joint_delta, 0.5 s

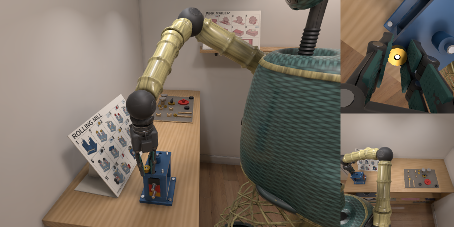R joints 122 -16 74 101 119 62 143, 411 383 166, 0 0 -100, -62 -79 0, 22. Torso joints 657. Base. Camera 43 771 624, 51 -74 -44, -83 -56 -1

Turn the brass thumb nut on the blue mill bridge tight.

R502499499499503499510510
